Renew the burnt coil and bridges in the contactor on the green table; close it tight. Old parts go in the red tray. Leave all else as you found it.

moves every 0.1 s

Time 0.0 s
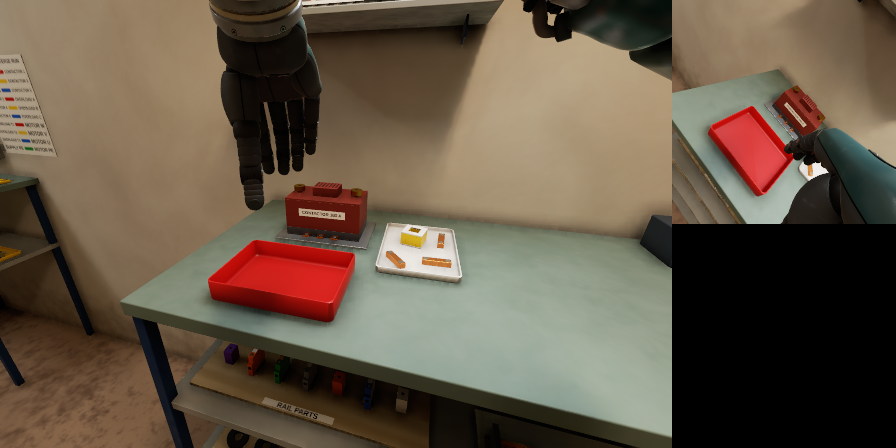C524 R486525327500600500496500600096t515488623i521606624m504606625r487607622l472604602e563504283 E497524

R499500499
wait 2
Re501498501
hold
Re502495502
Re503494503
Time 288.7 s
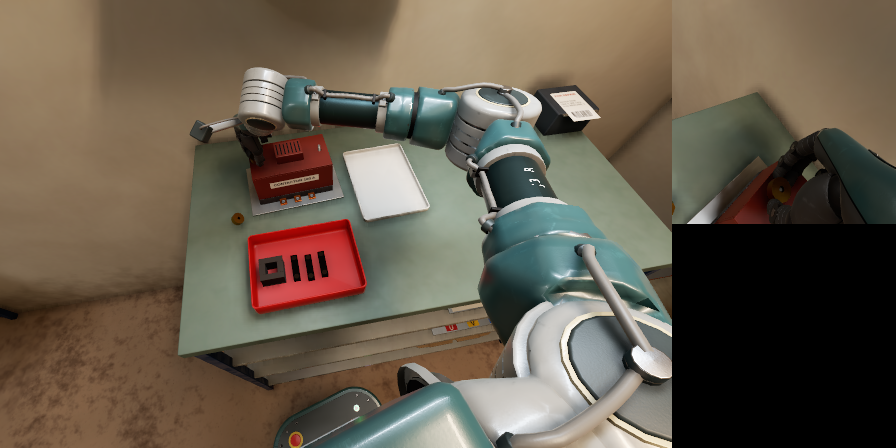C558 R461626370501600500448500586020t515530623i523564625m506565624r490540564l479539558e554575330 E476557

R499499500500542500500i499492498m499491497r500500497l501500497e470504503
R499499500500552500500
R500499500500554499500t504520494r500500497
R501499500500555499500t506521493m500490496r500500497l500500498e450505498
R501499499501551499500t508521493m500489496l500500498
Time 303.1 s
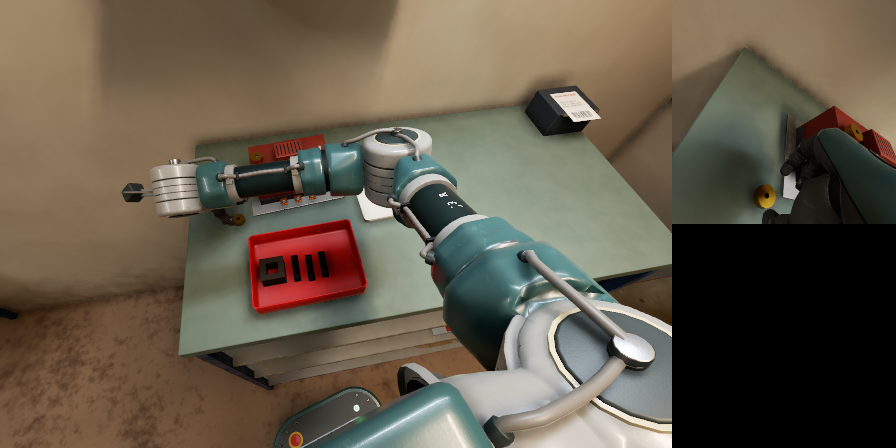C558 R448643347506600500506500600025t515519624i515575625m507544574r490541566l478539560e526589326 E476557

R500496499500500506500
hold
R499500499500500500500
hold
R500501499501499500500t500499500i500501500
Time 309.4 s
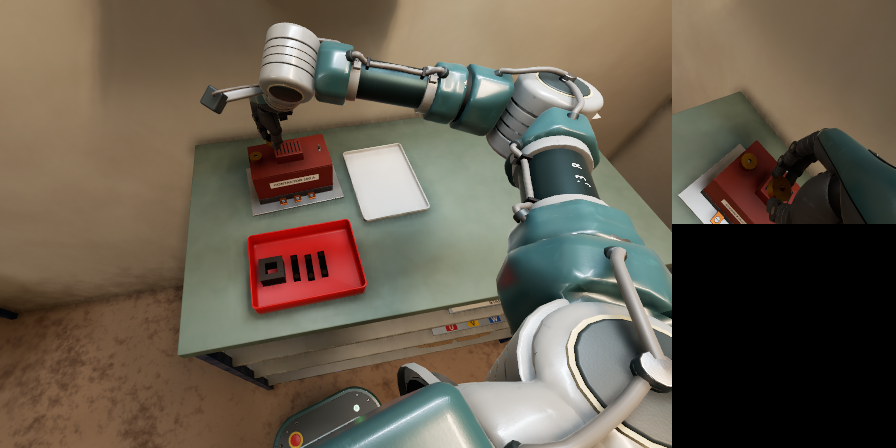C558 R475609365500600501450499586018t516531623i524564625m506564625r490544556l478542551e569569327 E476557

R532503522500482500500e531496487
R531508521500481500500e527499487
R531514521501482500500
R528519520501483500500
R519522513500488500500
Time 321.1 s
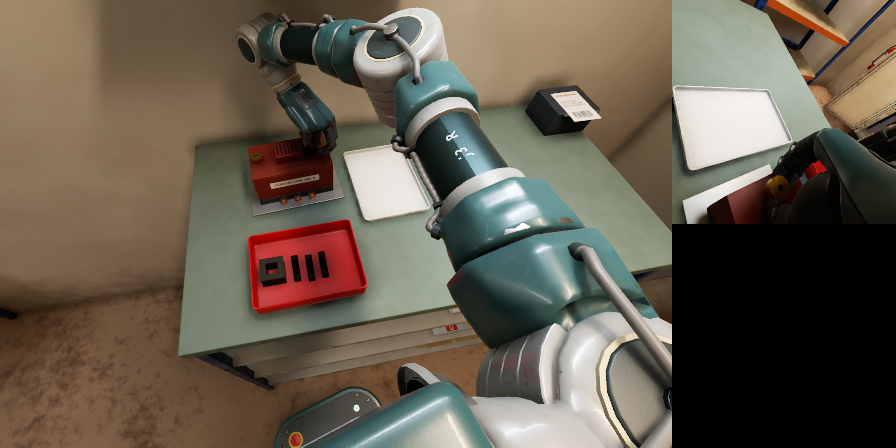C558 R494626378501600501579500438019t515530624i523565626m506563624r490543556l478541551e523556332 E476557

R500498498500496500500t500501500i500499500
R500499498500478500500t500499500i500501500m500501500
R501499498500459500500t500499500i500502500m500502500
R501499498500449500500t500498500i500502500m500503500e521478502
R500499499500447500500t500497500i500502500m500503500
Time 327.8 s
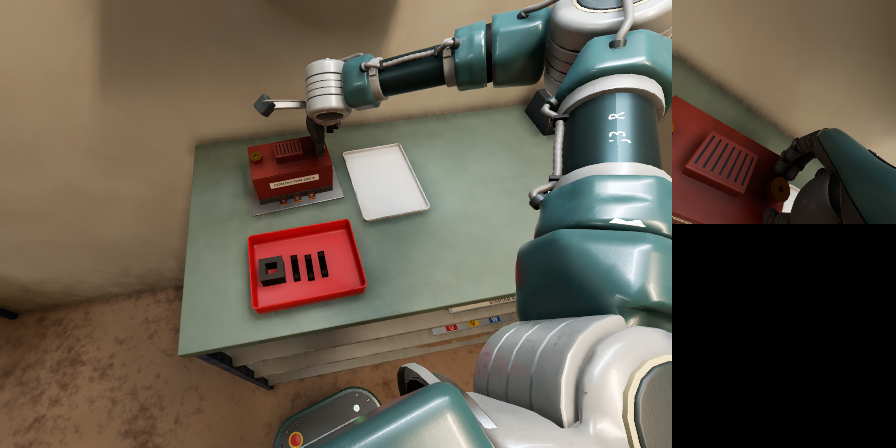C558 R494626378501600499478501597038t515520624i524573625m506573625r490540565l478539559e571545326 E476557

R500499500500459501500
R499499500500467501500
R499500500500471501500
R500499500501474501500e504500498
R500498500501484500500
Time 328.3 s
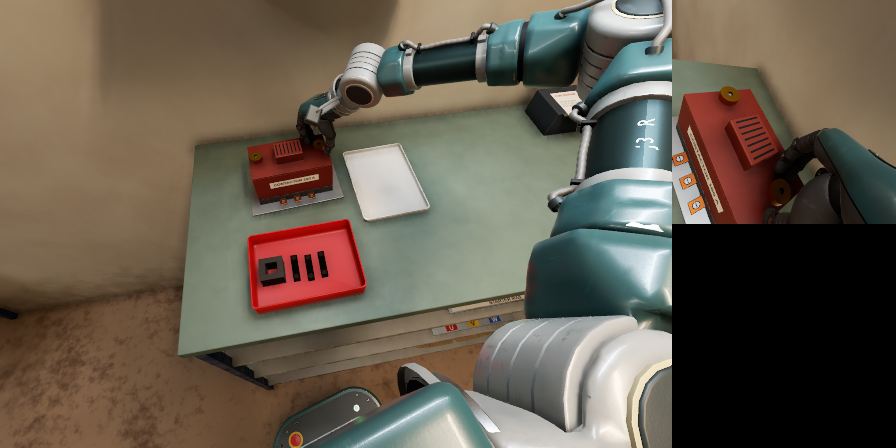C558 R494626378500600500425500566038t515520624i524573625m506573625r490540566l478539559e577544323 E476557

hold
R499500498500499500500
hold
hold
R500499498
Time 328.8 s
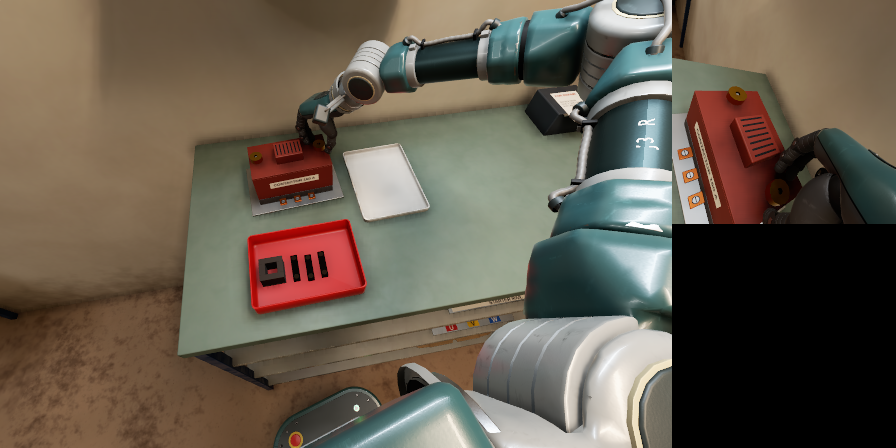C558 R494626378500600500421500562038t515520624i524573625m506573625r490540566l478539559e577544323 E476557

hold
Rt500506500i500495500m500494500
Rt500511500i500489500m500489500
R500500498t500512500i500488500m500488500e502507500
Rt500503499i500498499m500499499e503510500
R500500498499500500500t500506498i499500499m500500499r500500498l501500499
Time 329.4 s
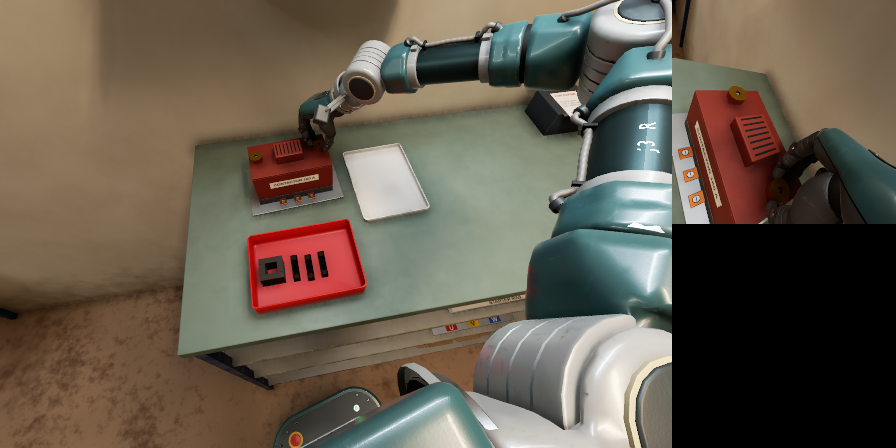C558 R494626378500600500421500562021t515528625i524564626m506564626r490540566l478539559e578546323 E476557

Rt501510497i499498499m500497498r500500497l501500497
R499500498500506500500e501504500
R499500498500518500500i500495499m500495499r500500497e502510500
R499500498500527500500t500510498i499495499r500500497l501500498
R499500498500532499500m500494498l501501498
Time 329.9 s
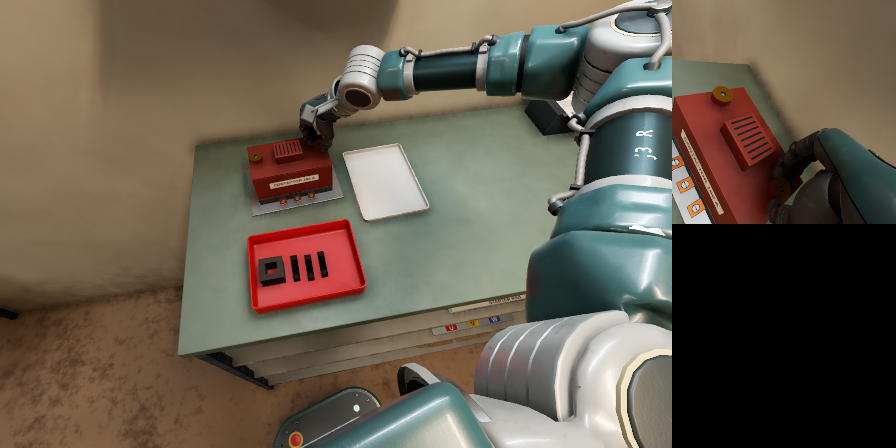C558 R494626378500600499437501578020t515530624i524564625m506565625r490540562l479539556e578549323 E476557

R500500498500539499500t501509498i499495499r500500497l500500498
R500500499500545500500l500500498
R500500499501550500500r500501497l500500498
R500500499500553500500e461503515
R501500499500554499500
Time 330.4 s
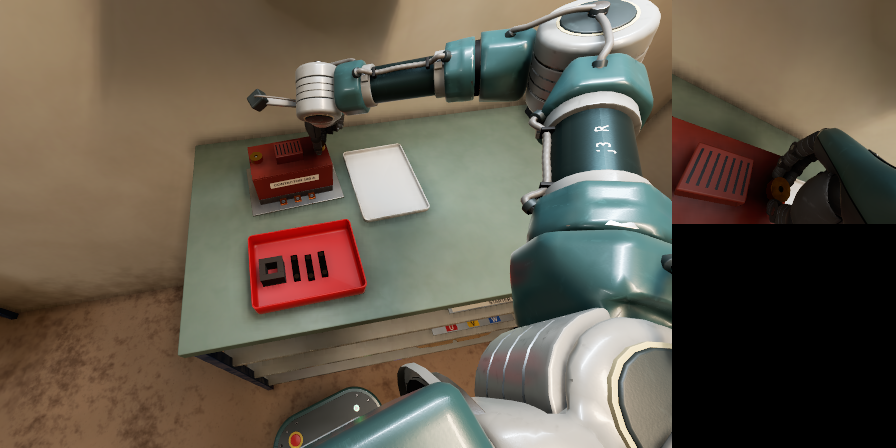C558 R494626378500600500514500599020t515530624i524564625m507565625r491541558l479540553e566551329 E476557

R501500498500554499500r499501498l500501499e455504512
R501500498500553499500
R501499498500553499500
R501500498500554499500e458514505
R501500498500554499500t501511497r500502499l500501499
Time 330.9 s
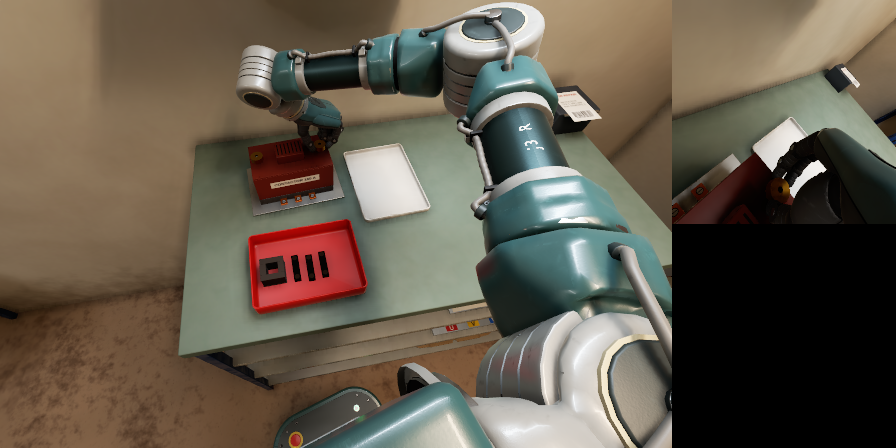C558 R495626378500600500590500543020t515529624i524563625m507564625r490542556l479541552e544555333 E476557

R502500497500553499500e462508500
R502500497500553500500e461496499
R502499498500553500500e462494497
R501499498500552500500
R501499498500536500500i500498499m499497499
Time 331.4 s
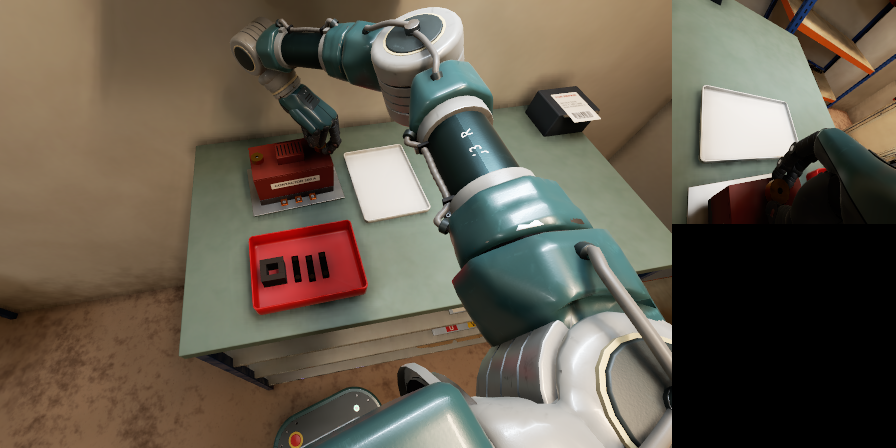C558 R496626378500600500586500449020t515528624i524563625m506563625r490543556l478542551e526557332 E476557

R502499498500515500500
hold
Rt502512497
Rt502510498
Rt501504499i500499500m500499500
R502499498500498500500t500499500i500501500m500501500
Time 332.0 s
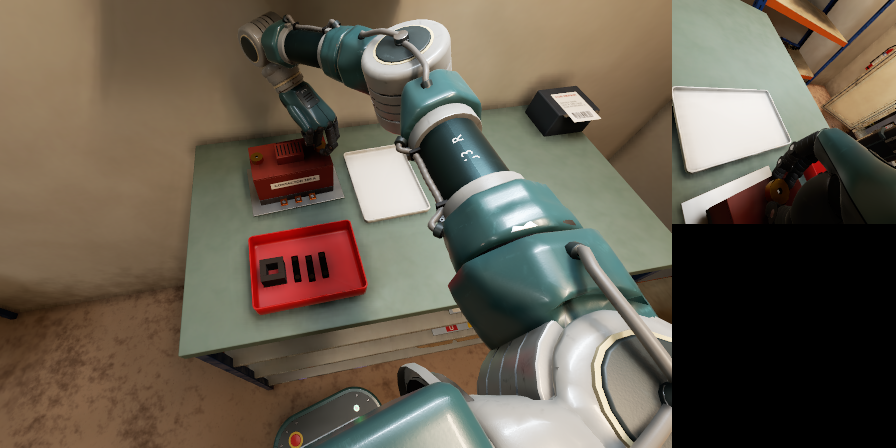C558 R495626378500600500578500438020t515528625i524563625m506563625r490543556l478542551e525559332 E476557

R501499498501481500500
R501499498501461500500t500499500i500502500m500503500
R501499498501449500500t499499500i500503500m500503500e518477503
R500500499500446500500t499497499i500505500m500505500
R500499499500446500500t499494499i500507500m500507500r500499502l500499501
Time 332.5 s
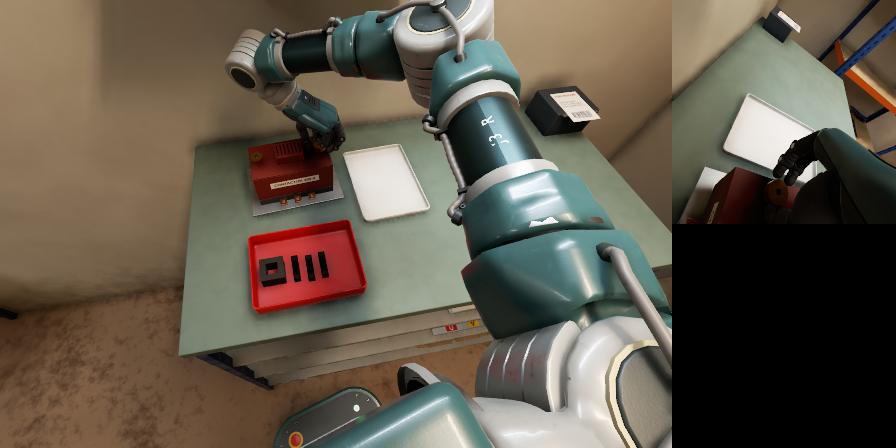C558 R495626378500600500600500509029t515523624i524567625m506568625r490543556l478542551e533550333 E476557

R499499499500446500500t500495500i500507501r500498506l501498505e531482499
R499499499501447500500t500497501m501504501r500498504l500498504
R499500499501447500500t501500500r500498507l501498504e536486496
R500499499500447500500l500499504
R499499498500447500500m500501500r500499505l501500504e547500492
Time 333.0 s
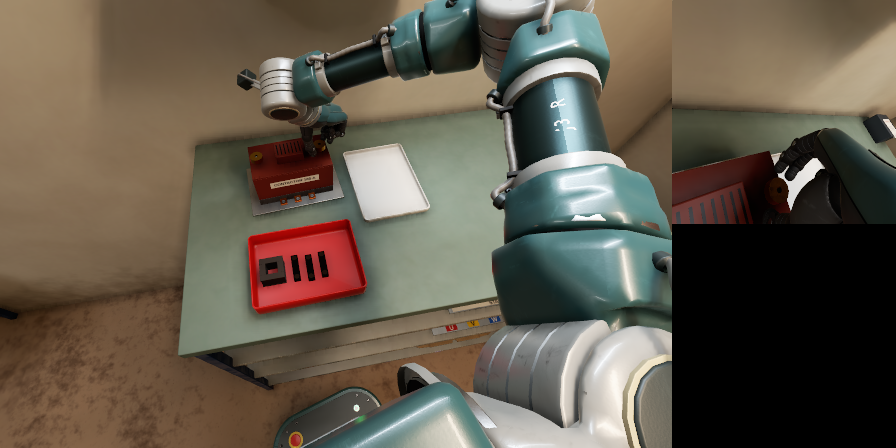C558 R495626378500600500555500583038t515520624i524573626m507573626r490540563l478539556e552542332 E476557

R499500498500447500500r500500502
R499499499500447501500r500500501
R499498500500449501500r500500501l500500501
R500499500500451501500e531501488
R500500500500457501500
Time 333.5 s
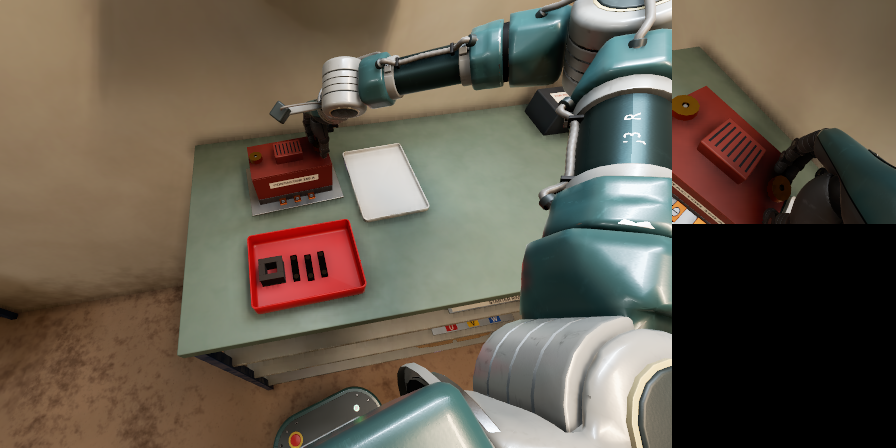C558 R494626378501600499456501590038t515520624i524573626m506574625r490540566l479539559e573544325 E476557

R499499500500466501500
R499499500500471500500
R499499500500473500500
R500499500501481501500
R500499499
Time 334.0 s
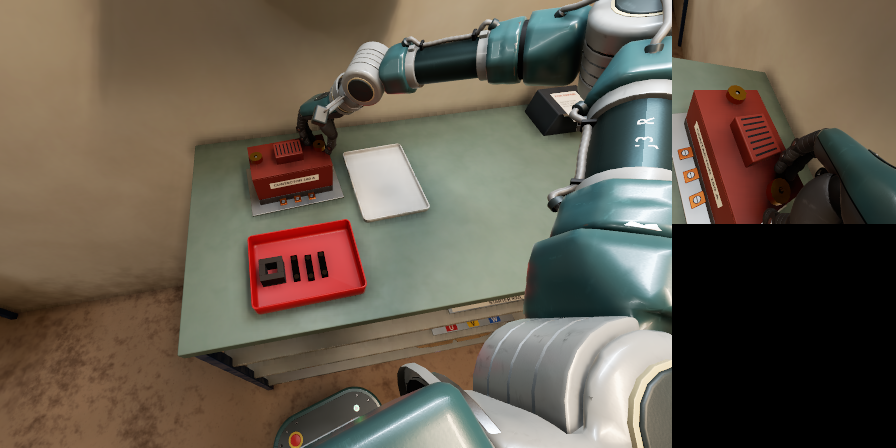C558 R494626378500600500421500562038t515520624i524573626m506574625r490540566l478539560e577544324 E476557

hold
R499499498500500500500
hold
hold
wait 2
Rt500503500i500495500m500496500
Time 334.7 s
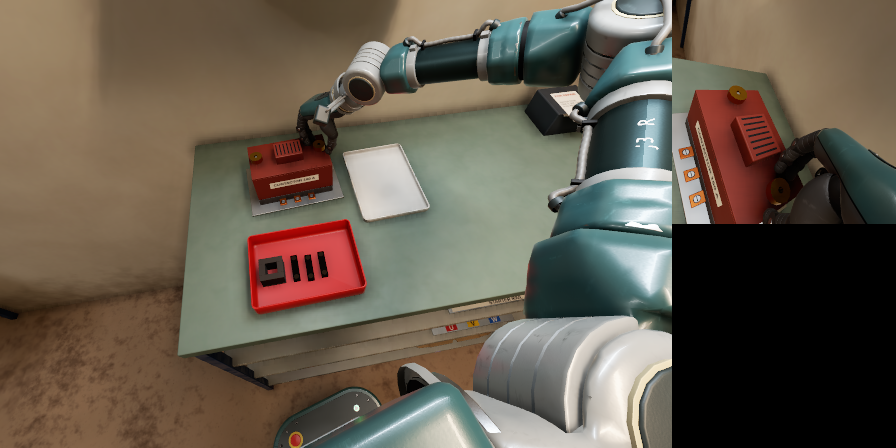C558 R494626378500600500421500562038t515520624i524573626m506574625r490540566l478539560e577544323 E476557

Rt500509500i500490500m500490500e502506500
Rt500511500i500488500m500488500
Rt500510501i500494500m500494500e502508500
Rt500503501i500496500m500495500
R499500498500502500500t500502499i499497499m500498499r500500499
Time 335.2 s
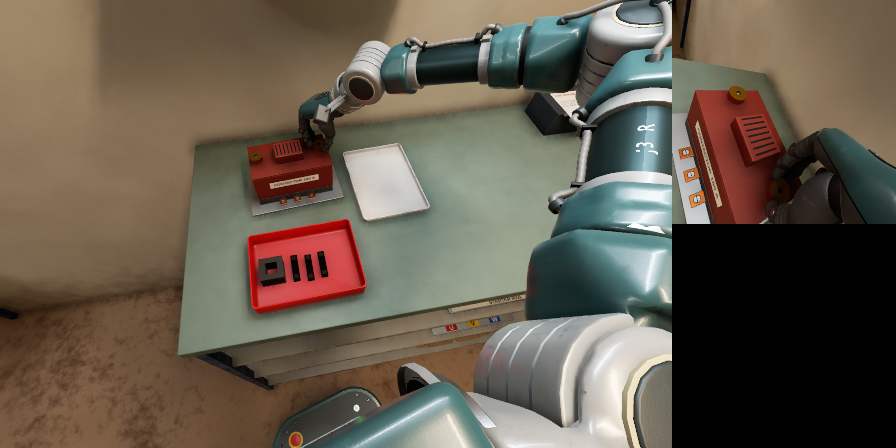C558 R494626378500600500421500562021t515528625i524563626m506564626r490540566l478539560e578546323 E476557

R499500498500512499500t500506497i499495498m500495498r500500497l500500498e502508500
R500501498500523499500t501510496i498494498m500494497l501500497
R501500498500529500500i499495498r500500497
R500499498500535500500r500500497l501501497
R500500498500542500500r500500497
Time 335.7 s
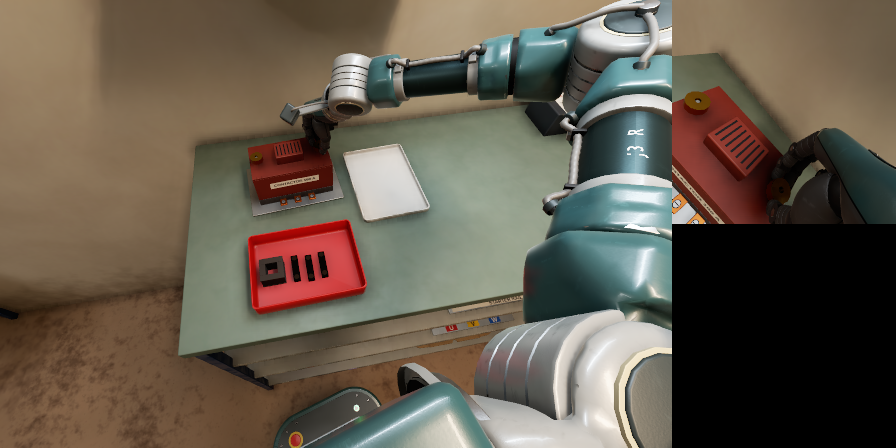C558 R494626378500600500460501592019t515529624i524563625m507564626r490540562l479540556e577549324 E476557

R500500498500548500500r500500497l500500498
R500499498500552500500r500500497l500500498
R500499498500553499500e457502515
R500499498500554499500m499494498r500501497l500501498
R501499498500554499500
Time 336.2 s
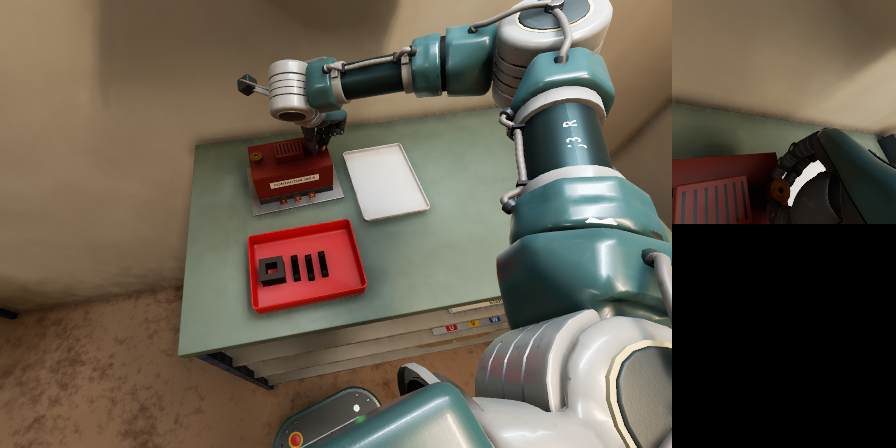C558 R495626378500600500551500586019t515529624i524562625m506564625r490540558l479540553e559551331 E476557

R501499498500554499500e455508508
R501499498500553499500r499501499l500501499
R501499498500553499500
R501499497500553500500e463515501
R501499497500553500500m500496498r500502499l500501499
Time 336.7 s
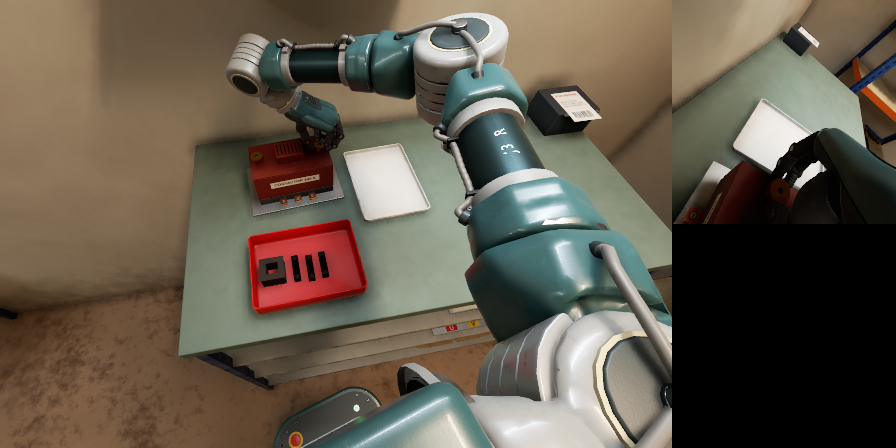C558 R495626378500600500600500505019t516528624i524562625m506563625r490541557l478542552e538557333 E476557

R501499497500553499500e459495498
R501499498500553500500
R500497499501545500500e471503496
R501498498500525500500
R501498498500508500500
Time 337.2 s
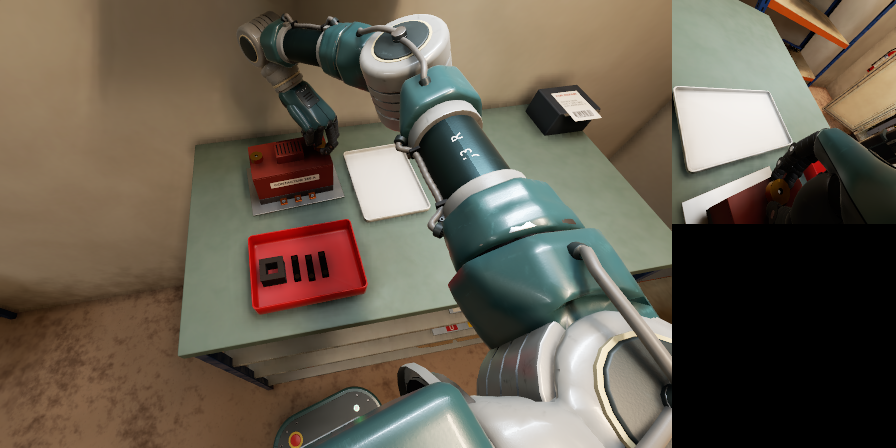C558 R495626378500600500579499439019t515528624i524562625m506562625r490543556l478542551e524558332 E476557

R501498498
hold
hold
Rt501507499i499498500m500498500
R501498498501495500500t500501500i500499500m500499500
R501498498501477500500t500499500i500501500m500501500
